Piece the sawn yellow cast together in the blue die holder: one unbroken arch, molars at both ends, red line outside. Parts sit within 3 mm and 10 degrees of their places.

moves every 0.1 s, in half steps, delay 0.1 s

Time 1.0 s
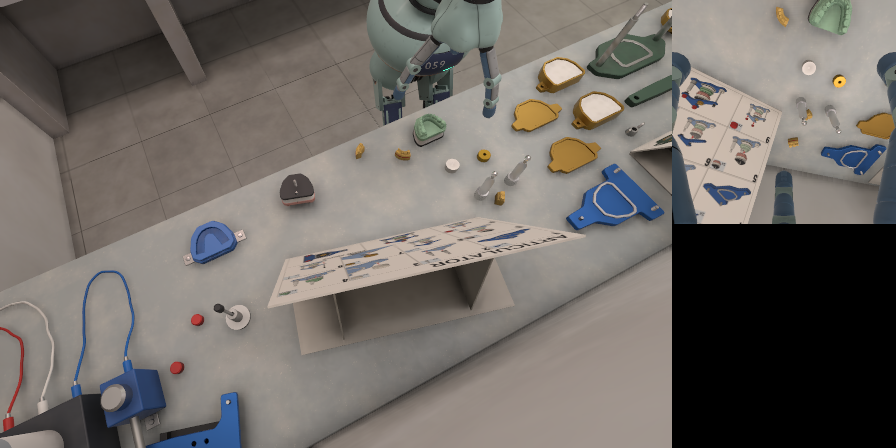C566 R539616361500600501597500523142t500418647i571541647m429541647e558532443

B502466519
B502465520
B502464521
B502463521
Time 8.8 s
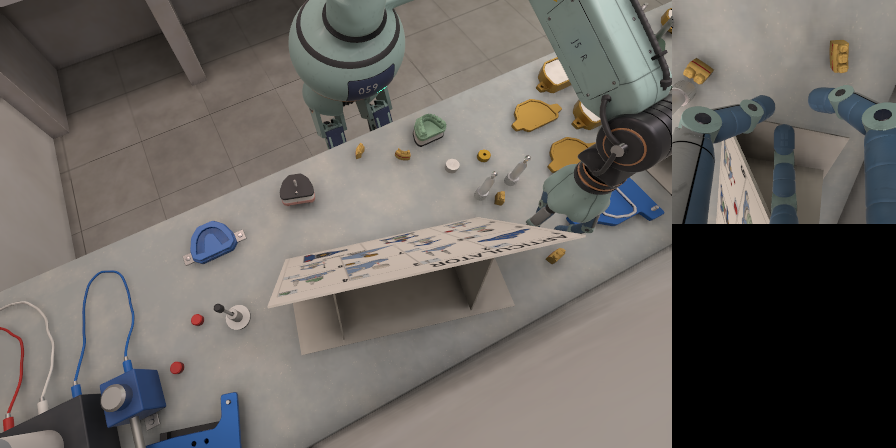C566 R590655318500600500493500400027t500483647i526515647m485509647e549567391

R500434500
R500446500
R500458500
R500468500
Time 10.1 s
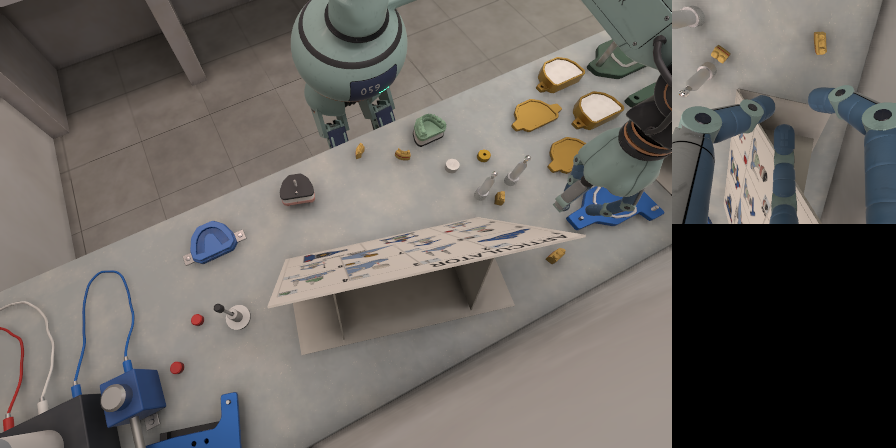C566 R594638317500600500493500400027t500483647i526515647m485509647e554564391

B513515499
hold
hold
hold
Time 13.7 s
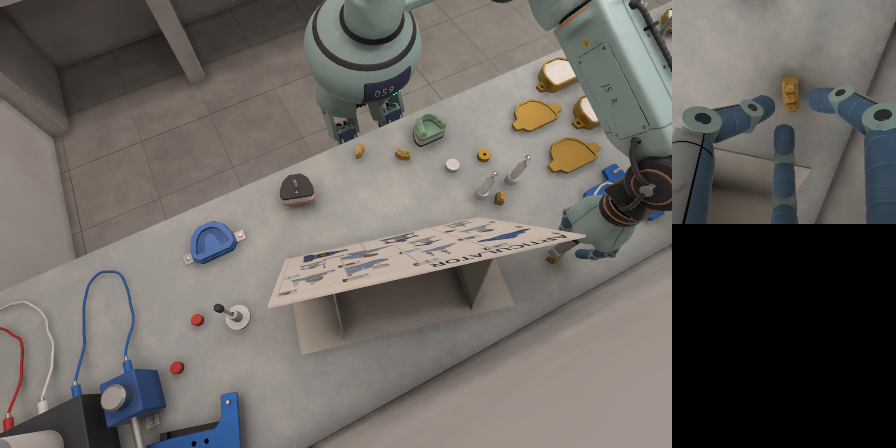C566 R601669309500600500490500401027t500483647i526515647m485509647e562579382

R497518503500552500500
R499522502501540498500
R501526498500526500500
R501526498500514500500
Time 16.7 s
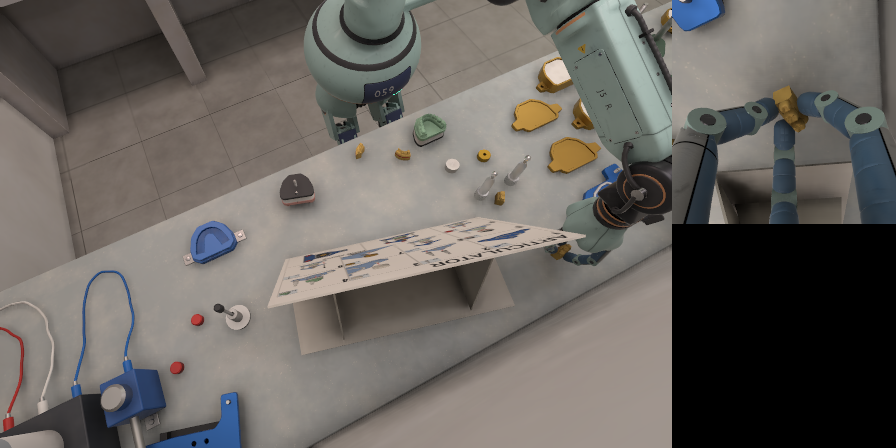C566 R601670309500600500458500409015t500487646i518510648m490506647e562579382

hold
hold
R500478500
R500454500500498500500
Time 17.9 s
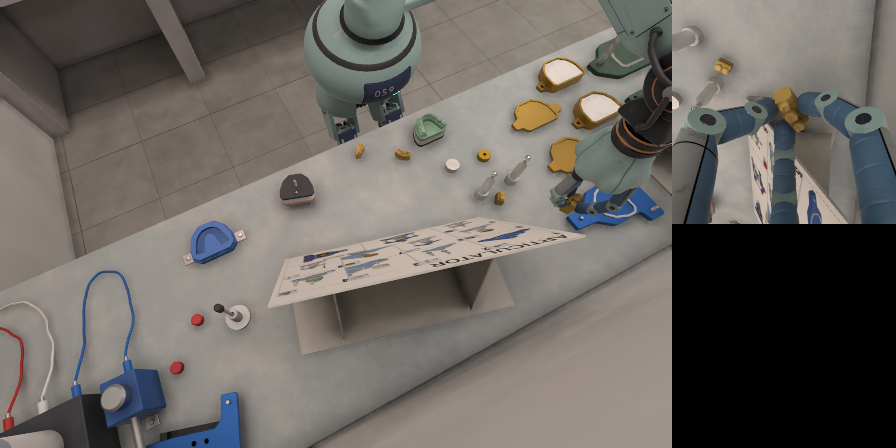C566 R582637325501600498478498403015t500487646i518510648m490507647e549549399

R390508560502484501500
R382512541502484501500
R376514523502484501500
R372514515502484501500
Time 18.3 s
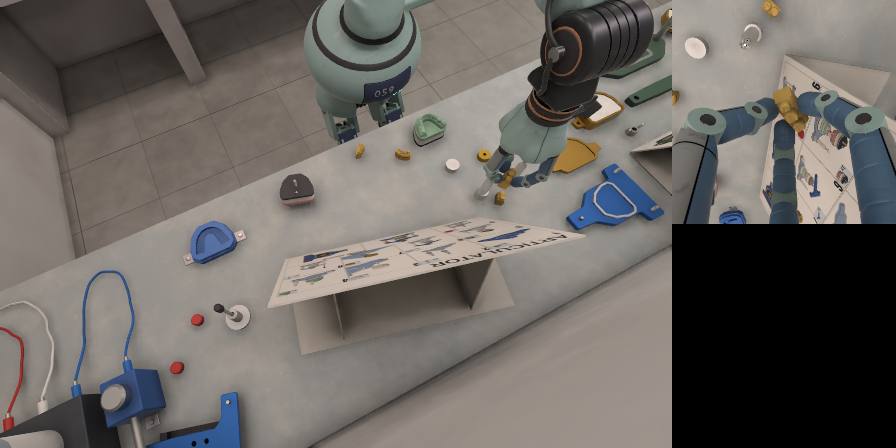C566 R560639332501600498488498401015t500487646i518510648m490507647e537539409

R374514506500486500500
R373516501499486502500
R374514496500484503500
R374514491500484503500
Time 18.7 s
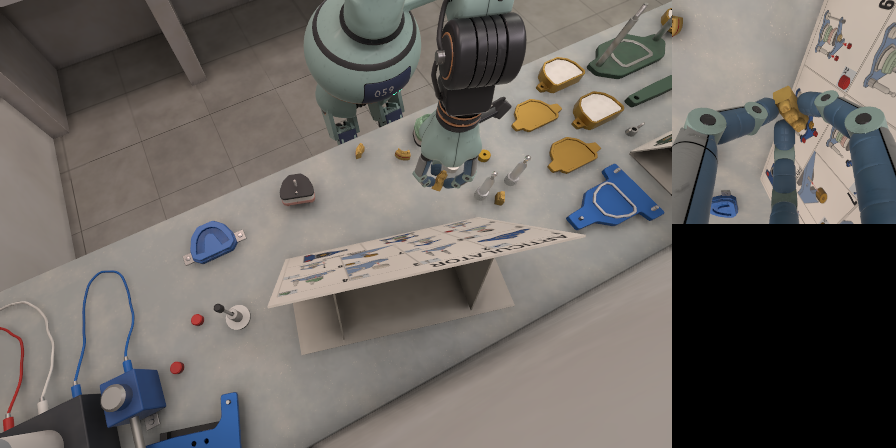C566 R528643333502600498502498400015t500487646i518510648m490507647e529537410

R374516488499486502500
R373514485499486502500
R372514484499484502500
R373514482499484502500
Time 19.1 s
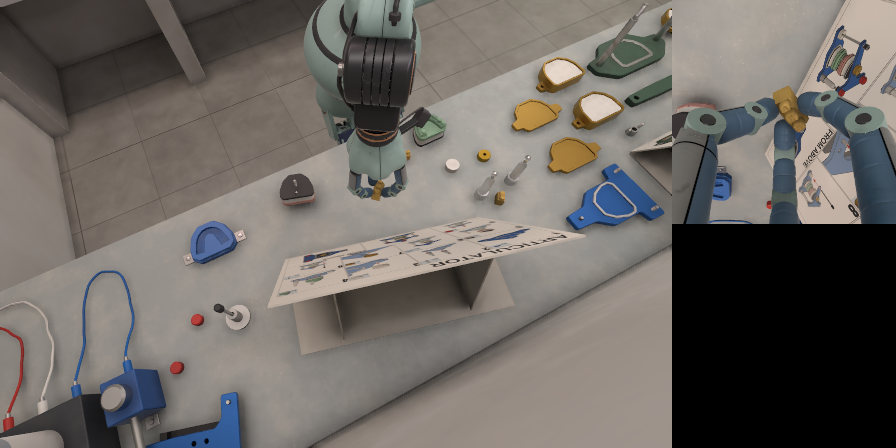C566 R504645330503600497512497401015t500487646i518510648m490507647e519540405

R374514481499484502500
R375514479500484503500
R375516479500486503500
R375516479499486502500
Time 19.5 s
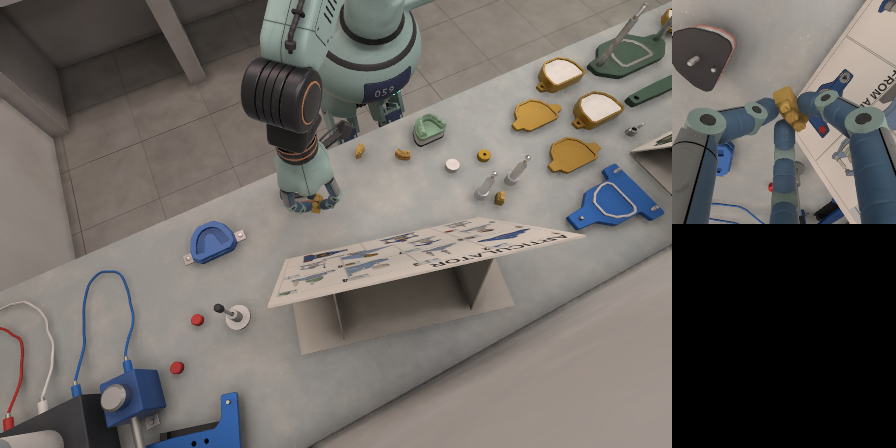C566 R477648325503600498523497403015t500487646i518510648m490507647e507547398

R375514479499484502500
R375514479499484502500
R380514480500486500500
R387516481500486500500
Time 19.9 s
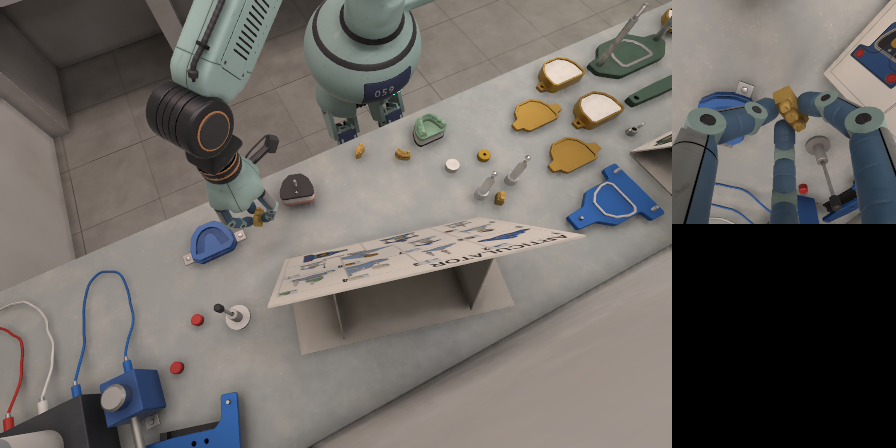C566 R450651321504600498535497406015t500487646i518510648m490507647e492559391

R393518483497484500500
R404520485497484500500
R418520487499486502500
R428524488499486502500
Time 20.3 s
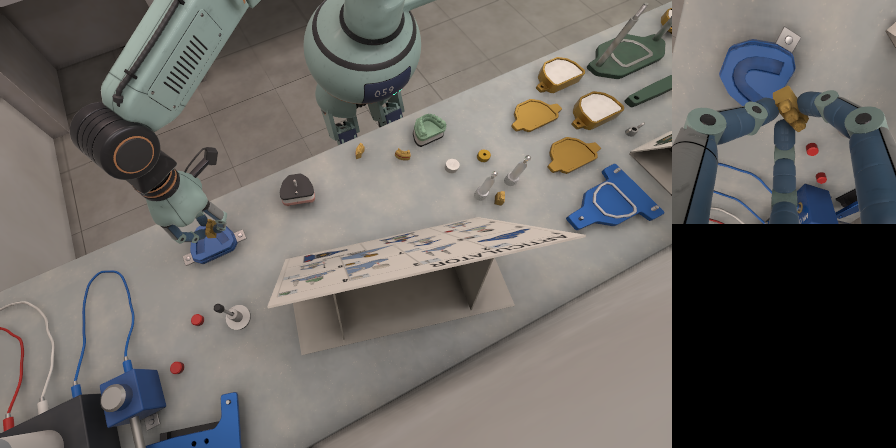C566 R428655318505600498545496411015t500487646i518510648m490507647e477575386

R444530490499484502500
R459534493499484502500
R477534494498484499500
R493528497498486499500
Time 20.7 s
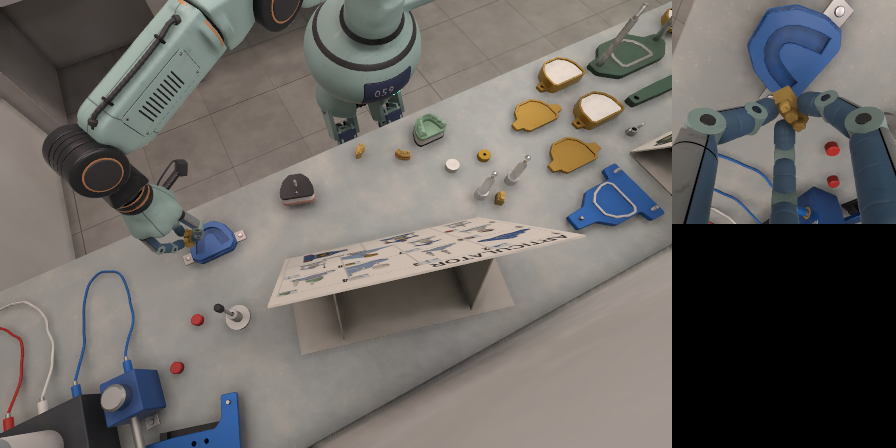C566 R419662316506600498556495417015t500487646i518510648m490507647e470589384

R498518499
R500506500499498502500
hold
hold
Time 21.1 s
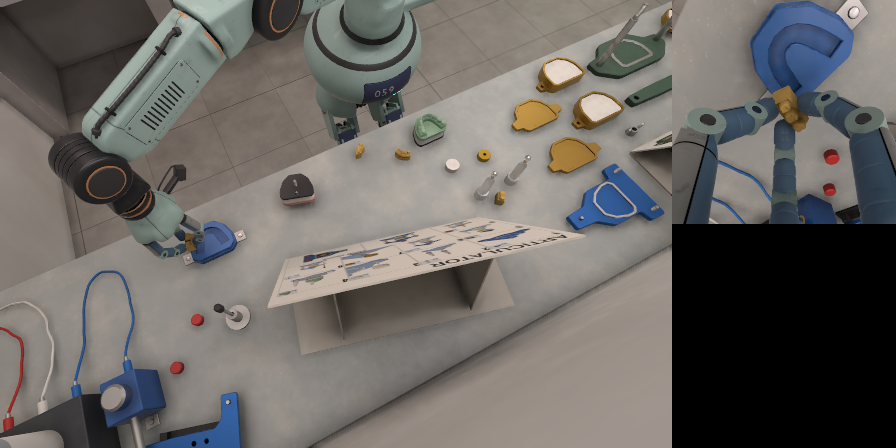C566 R419665316506600498559495419015t500487646i518510648m490507647e470589384

hold
R502502501
R500506503
R500508503
R502510504
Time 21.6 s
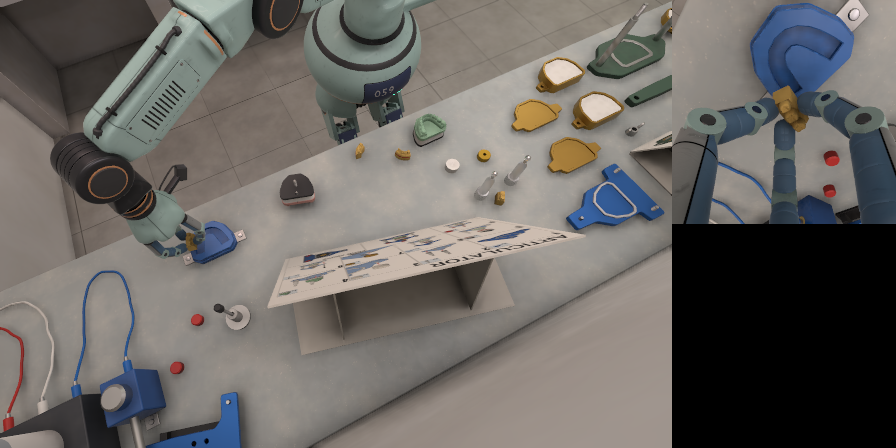C566 R419666316506600498559495419015t500487646i518510648m490507647e470589384

R503508503
R503506503
R502508504
R502510504
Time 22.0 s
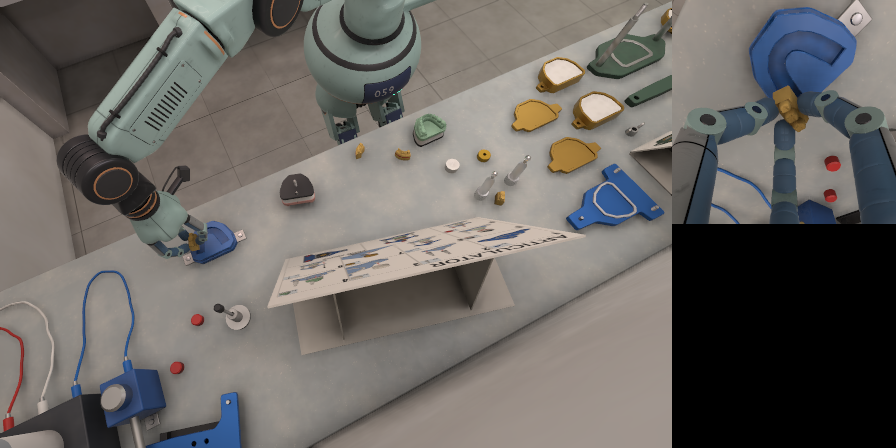C566 R419667317506600498559495419015t500487646i518510648m490507647e470588384

R500510503
R500510500
R500510500
R500510500
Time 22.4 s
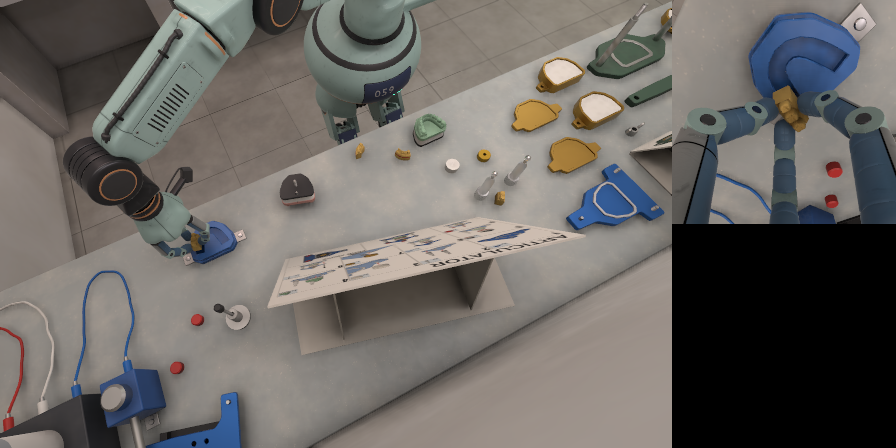C566 R419670317506600498559495419015t500487646i518510648m490507647e470588384

R500510500500498500500
R501510498
R500508500
R500508500500502500500
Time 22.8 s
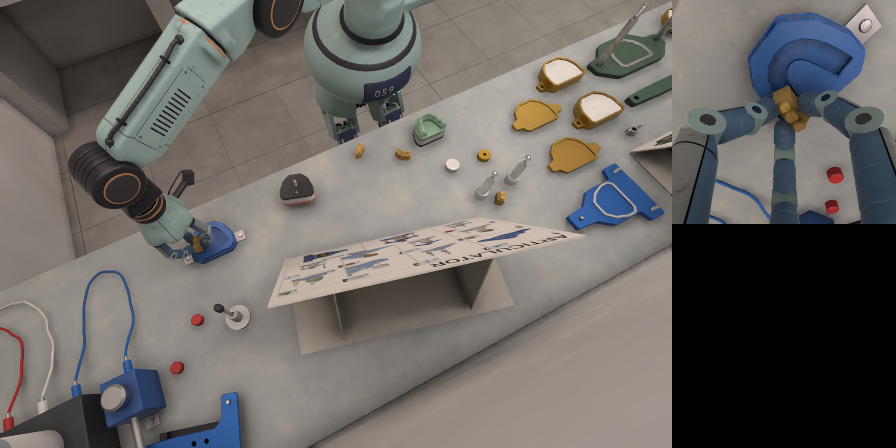C566 R419672317506600498560495420015t500487646i518510648m490507647e470589383

R500508500
R500506500
R498504499
R500502497500498500500
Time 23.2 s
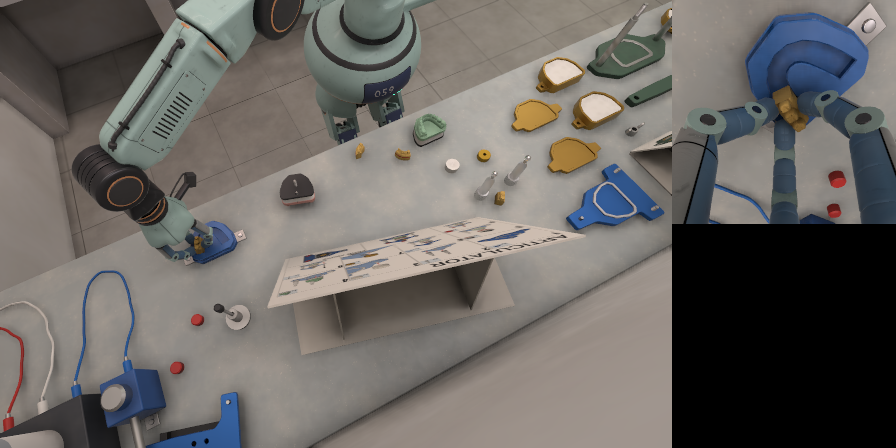C566 R419673317506600498559495419015t500487646i518510648m490507647e470590383

hold
R501502498
R500502500
hold
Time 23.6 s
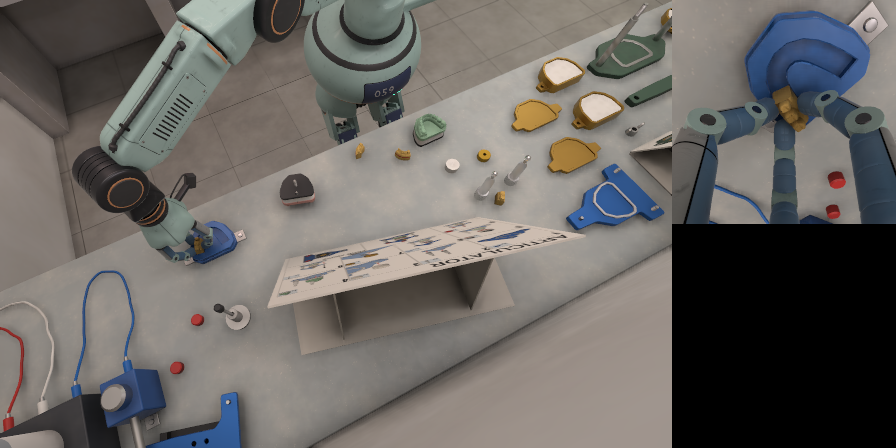C566 R419674317506600498560495420015t500487646i518510648m490506647e470590383

hold
Rt500500501i497499499m500499500
Rt500500501i499500500m500499500
R500498500t500499500i501500500m499501500
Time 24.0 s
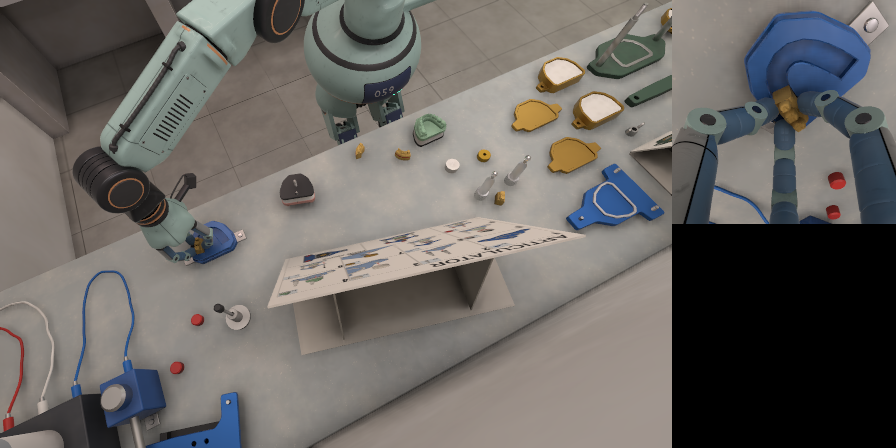C566 R419674317506600498560495420016t500486647i519510649m489506647e470590383

R500496500t500497499i502501500m498503500
R500486500t500495499i504502499m496504500
R500472500t500485500i510506498m485509500
R504454501502502501500t500488500i506504498m487507499
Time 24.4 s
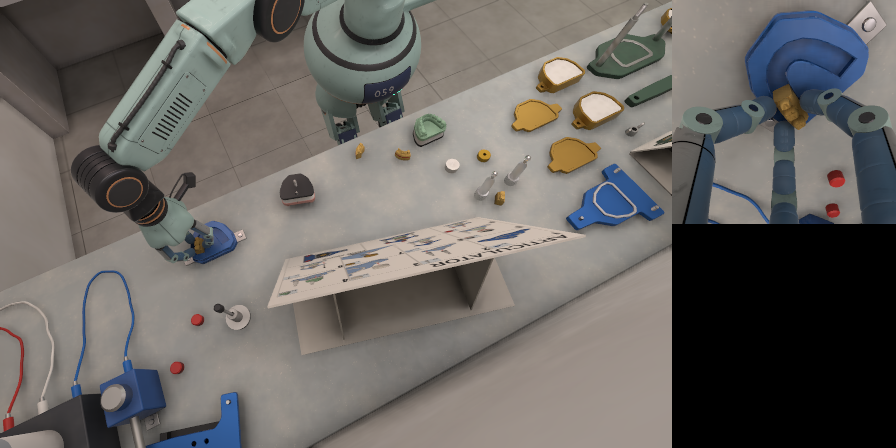C566 R419671317506600498560495420023t500482646i522512648m486509647e470589383

R514442501502504501500i503502498
R539440506500506500500i499500499m496502500
R565442509500508500500
R592452513502508501500
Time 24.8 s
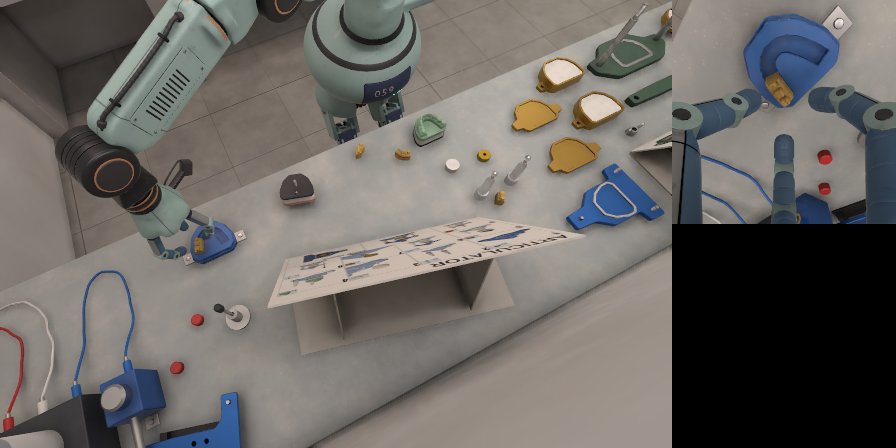C566 R425659318505600498557495418043t500471646i526515646m475515647e477575386

R611466515502508501500
R620478517501508498500
R623484517501508498500
R623488517503508500500
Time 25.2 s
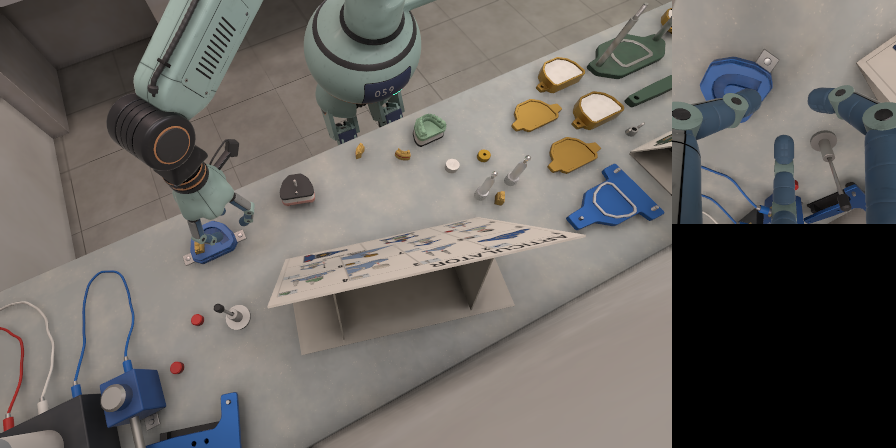C566 R450653321504600498551496414043t500471646i526515646m474515647e494557391

R625492517503506500500
R625492517500506500500
R626492519500508500500
R626492519501508498500
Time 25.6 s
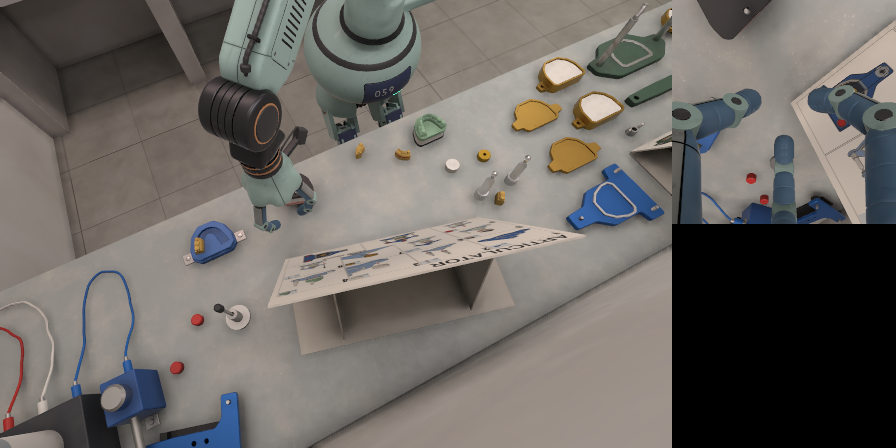C566 R477651325503600498547497412043t500471646i526515646m474515647e509546398

R625492517501508498500
R625492517501508498500
R625492517503508500500
R624492518503508500500
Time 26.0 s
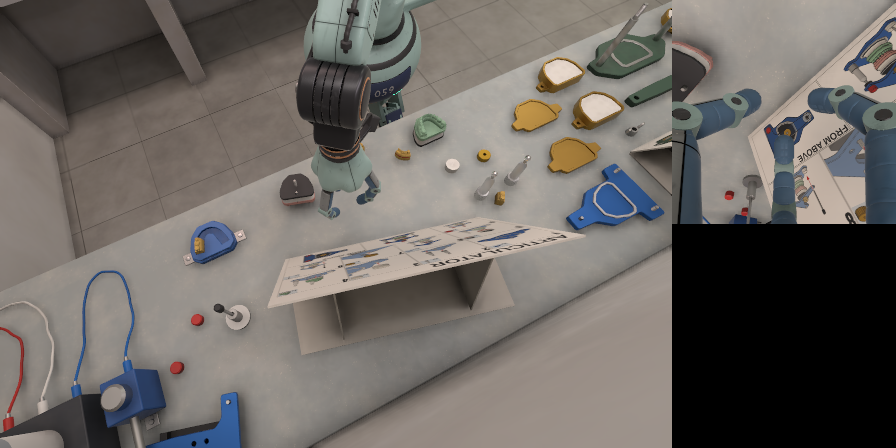C566 R505649329502600498541498409043t500471646i526515646m474515647e521541404

R625492517501508498500
R625492517501508498500
R624492518501508498500
R624492518501508498500
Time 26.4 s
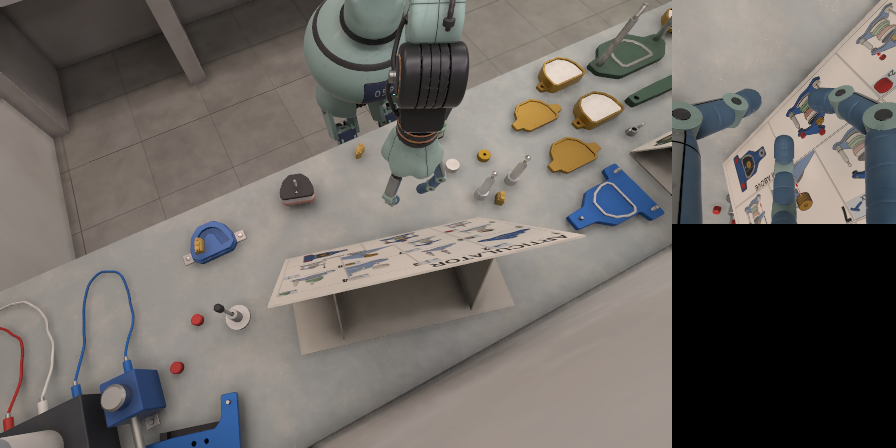C566 R532647334501600499535499406043t500471646i526515646m474515647e530538409

R623492517501506498500
R621492516501506498500
R617494515501508498500
R605502513501508498500
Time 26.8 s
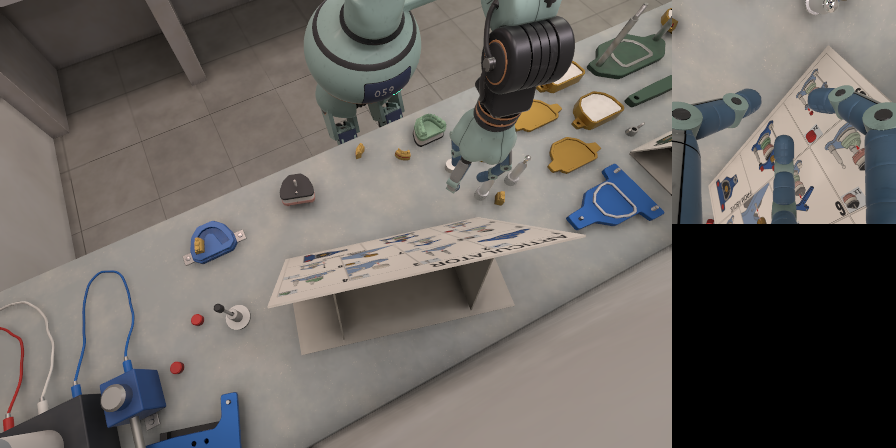C566 R559645338500600499530499405043t500471646i526515646m474515647e539539410

R594512511500508500500
R575528509500508500500
R556544507501508498500
R532550505
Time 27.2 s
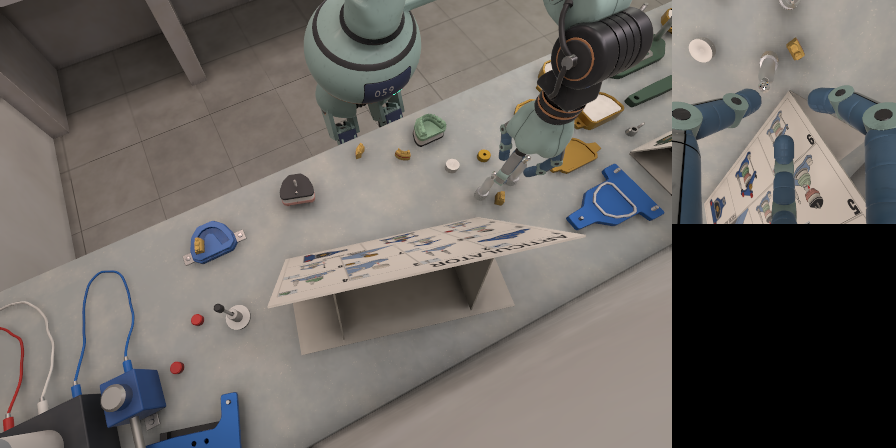C566 R578650340499600500524500403043t500471646i526515646m474515647e546543407

R514548501
R504542501
R500532500500502500500
R500518500
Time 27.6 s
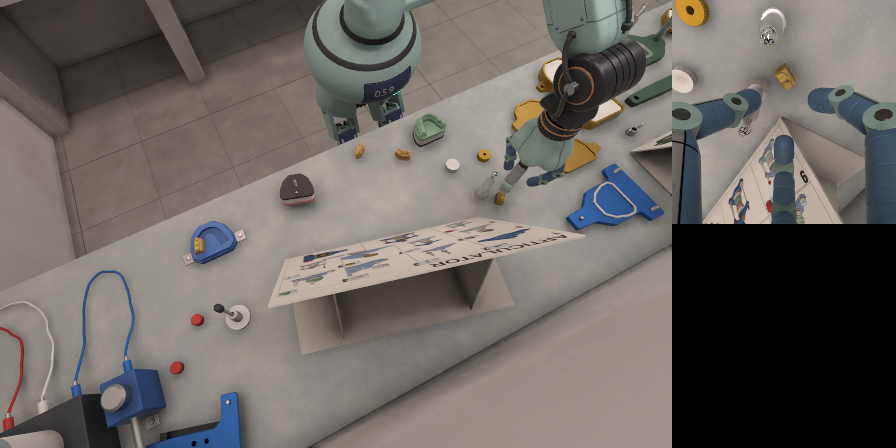C566 R581660341500600500522500403043t500471646i526515646m474515647e549546403

hold
hold
hold
R498500499t500502500i497498500m503498500
hold
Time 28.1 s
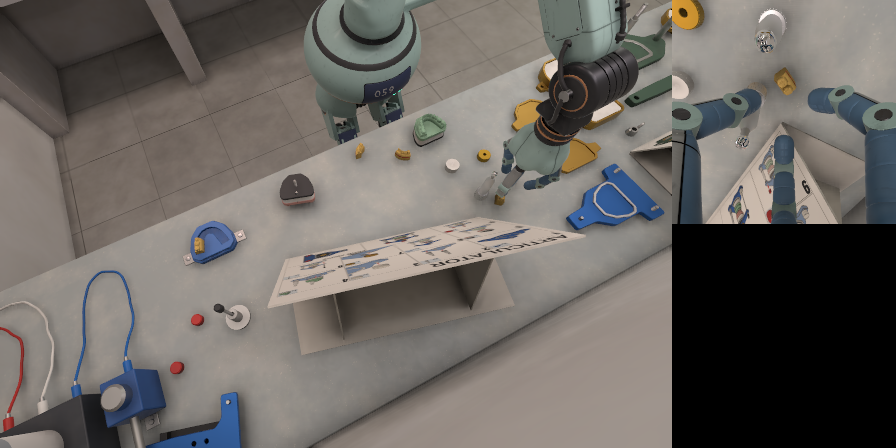C566 R581661341500600500522500402042t500472646i525515646m475515647e549547403

Ri498499500
hold
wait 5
R500516500500516500500
R500532500500534500500
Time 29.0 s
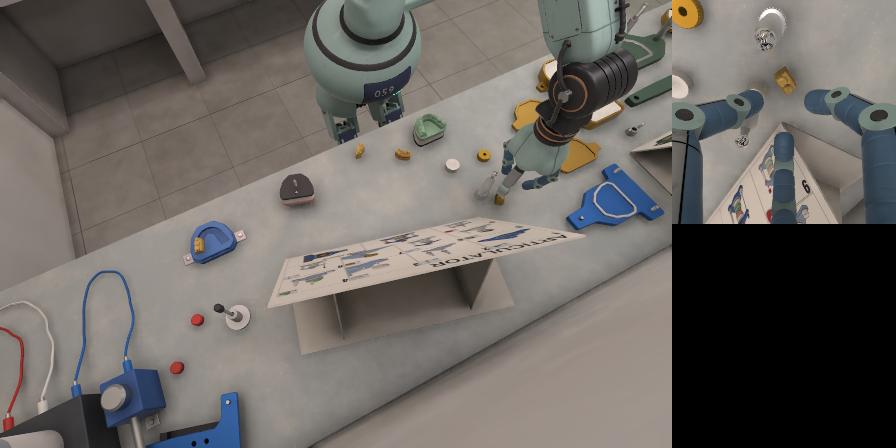C566 R581661341500600500520500402037t500473646i523513646m477513647e549547402

R500544500500540500500
R500546500498538499500
R499544502498530499500
R499538502500518500500
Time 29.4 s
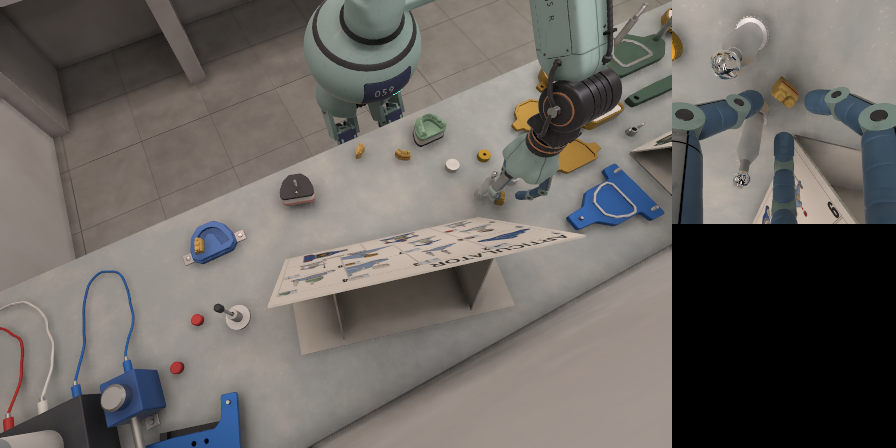C566 R581671341500600500492500400037t500473646i523513646m477513647e551551399

R500530500500508500500
R500522500
R500512500
hold
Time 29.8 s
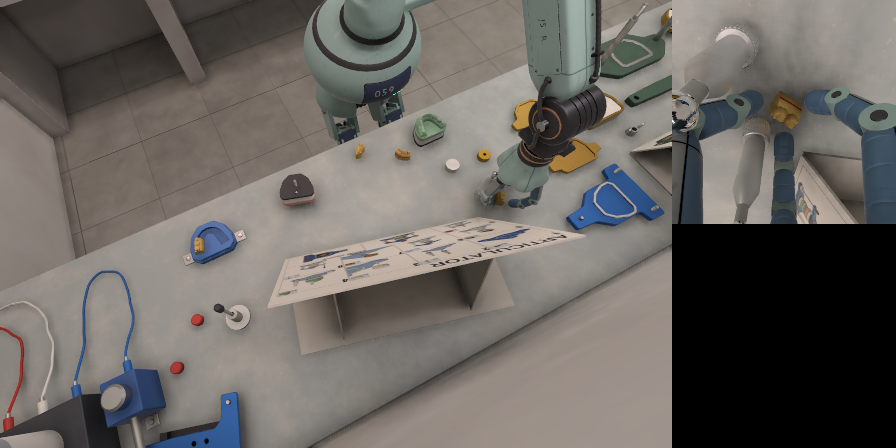C566 R581677341500600500486500401037t500473646i523513646m477513647e552553396

hold
Rt500508500i493496500m507496500
Rt500509500i494497501m506497501
Rt500508500i494496501m506496501
Ri494497500m507496499
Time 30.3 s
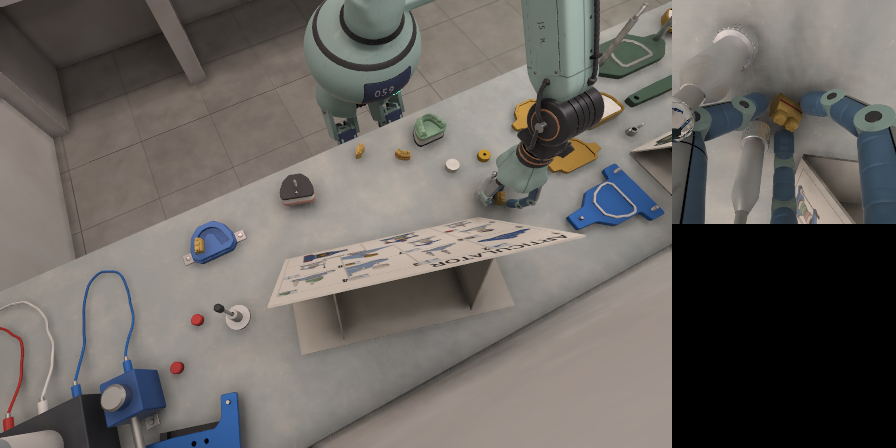C566 R581677341500600500486500401025t500481646i518511647m482511648e552553396

hold
Ri497498499
Ri496498499m505497499
Ri494497498m507497498
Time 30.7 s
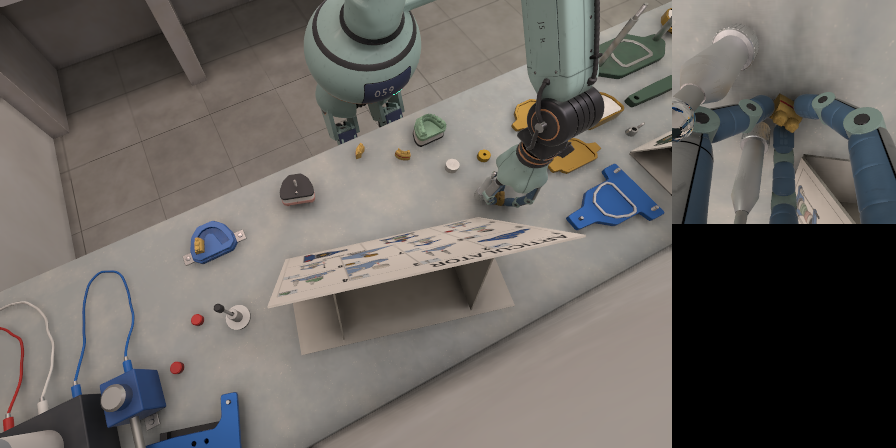C566 R581677341500600500486500401018t500482647i516509647m486508647e552553396

Ri492497497m509496497
Rt500501500i491497496m510496496
Rt500502500i489497495m511496495
Rt500503500i488497495m512497494
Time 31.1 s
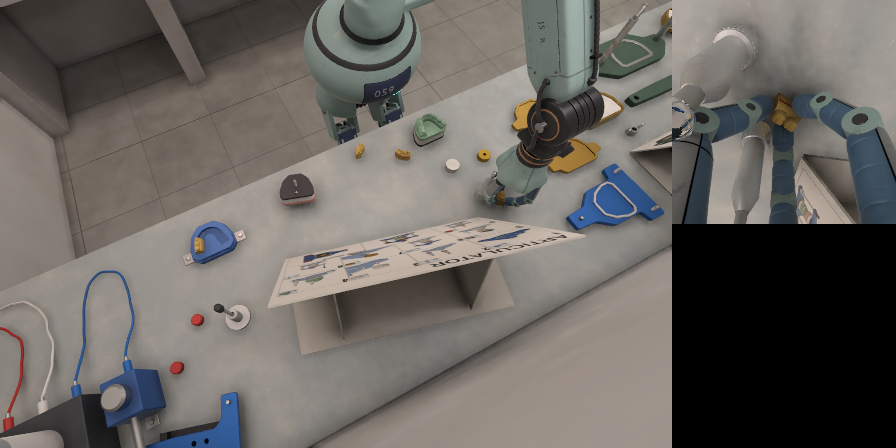C566 R581677341500600500486500401017t500482647i515507647m487506647e552553396

Ri486497495m513496494
Rt500504498i486498495m514496493
Ri486499495m515497493
Rt500504497i485499494m515498493
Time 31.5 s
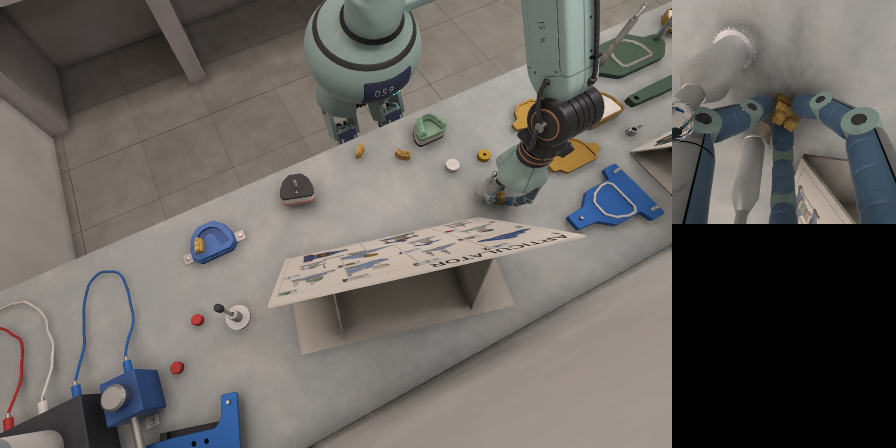C566 R581677341500600500486500401016t500483647i515508648m488506647e552553396

Rt500504497i484499494
Ri483499493m515498493
hold
hold
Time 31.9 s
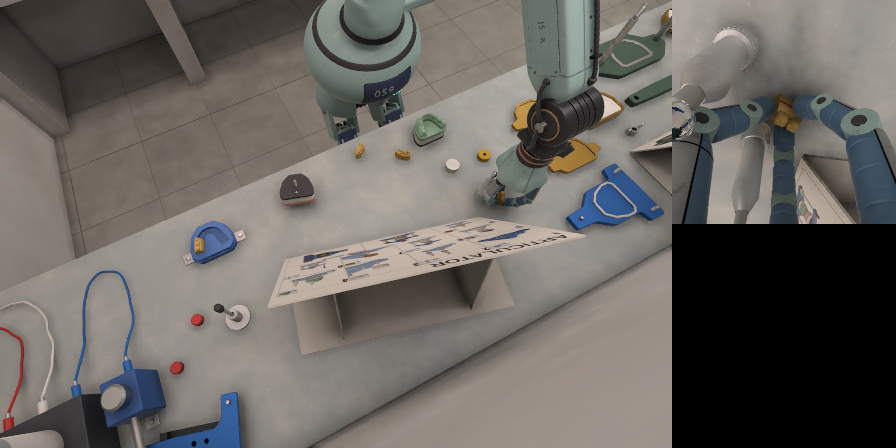C566 R581677341500600500486500401016t500484645i514509648m487507647e552553396

hold
hold
R500494500
R500490500
R500484500
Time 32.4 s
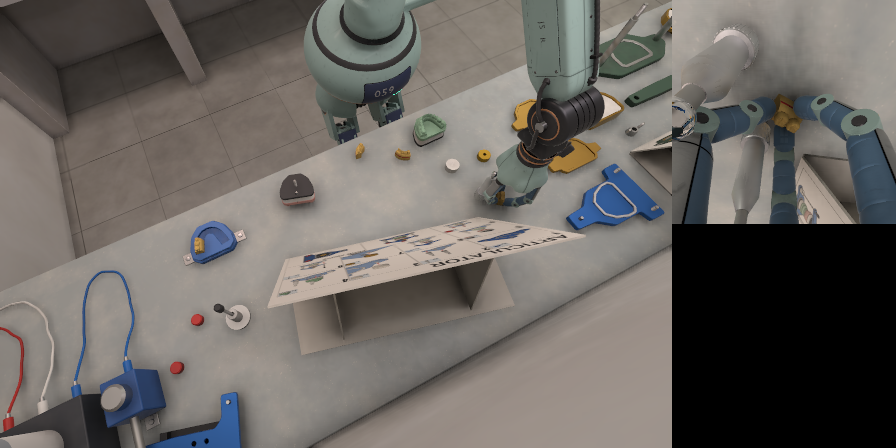C566 R581676341500600500486500401016t500484645i514509648m487508647e552553397

R500478500
R500474500
R500474500
R500484500
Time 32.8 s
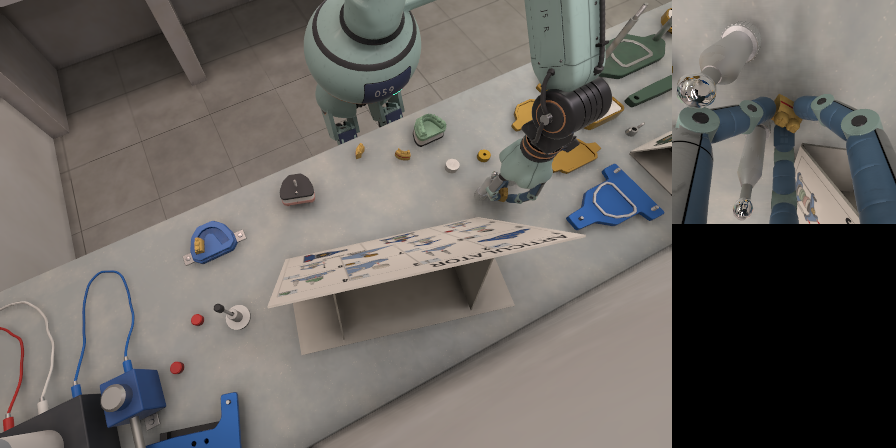C566 R581671341500600500486500401016t500484645i514509648m487508647e551550399

hold
hold
R501478498
R501454498
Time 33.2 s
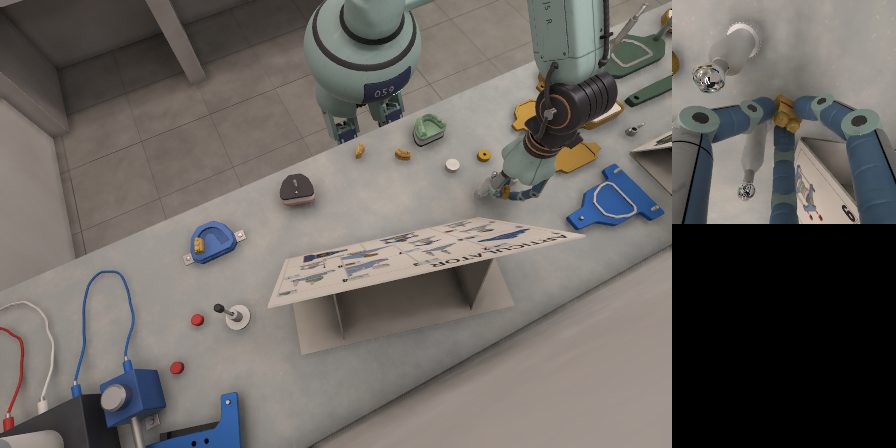C566 R581670341500600500486500401016t500484645i514509648m487508647e550549400

R500434500500498500500
R498424499500494500500
R483416496500488500500
R459416493500484500500
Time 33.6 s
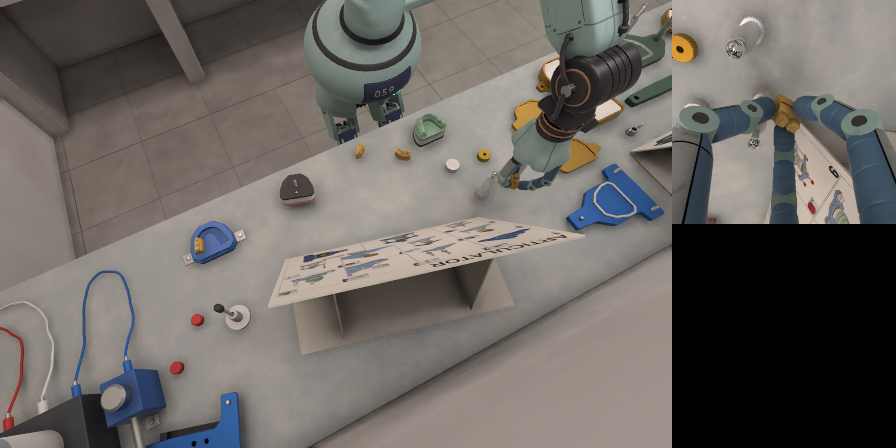C566 R581654340500600499490499401016t500484645i514509648m487508647e546543407

R424440490500482500500
R390468486500482500500
R376492485499482502500
R375504486499484502500
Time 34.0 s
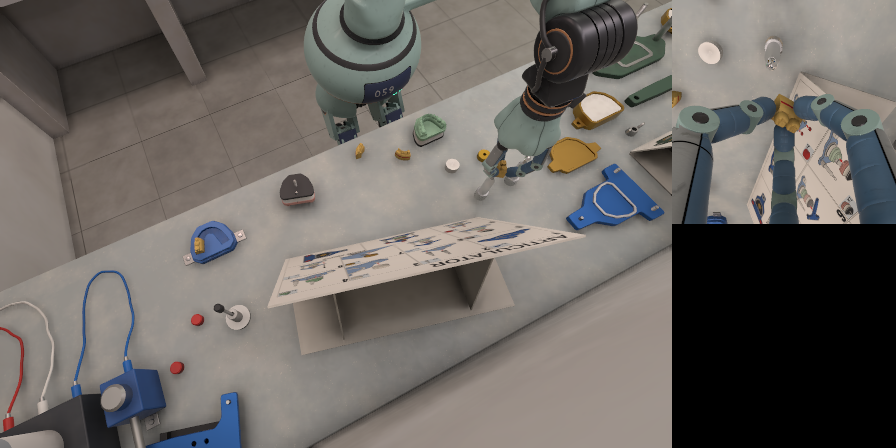C566 R562643338501600499503499400016t500484645i514509648m487508647e537538411

R375510486499484502500
R373512485499482502500
R373512485500482503500
R373512485500482503500
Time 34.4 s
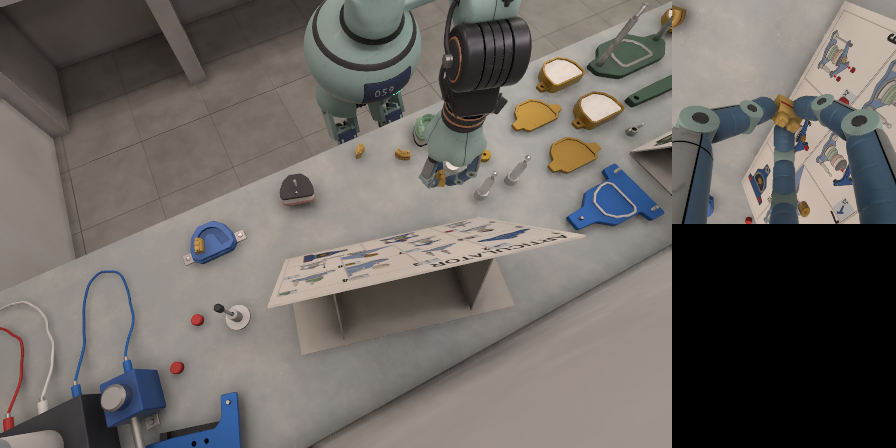C566 R534645334502600498516498401016t500484645i514509648m487508647e529538410

R376512485499484502500
R375512486499484502500
R373512485499482502500
R373512485499482502500
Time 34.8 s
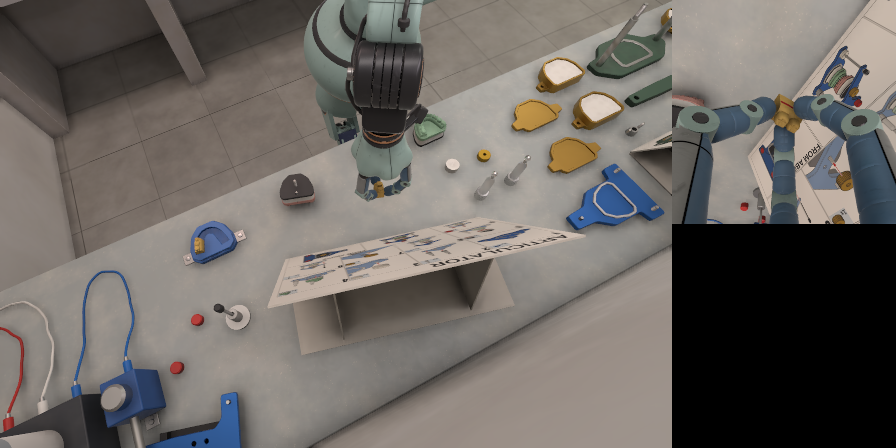C566 R507647331502600498529497404016t500484645i514509648m487508647e519540405

R373512485499482502500
R373512485499482502500
R373512485497484503500
R376512485497484503500
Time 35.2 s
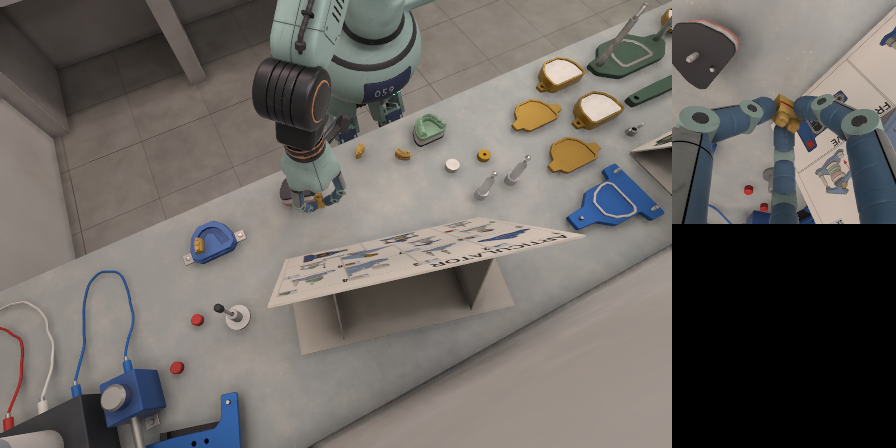C566 R475650327503600497543496410016t500484645i514509648m487508647e507546398

R379512484499482502500
R383514485499482502500
R392518487499484502500
R404520489499484502500
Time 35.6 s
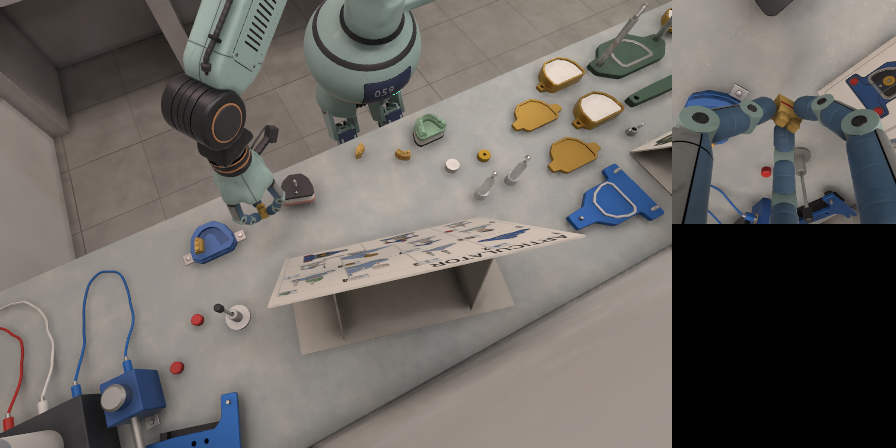C566 R452653325503600497554496416016t500484645i514509648m487508647e493556392

R418524490497482500500
R432528492497482500500
R448534494500484500500
R465538495500484500500
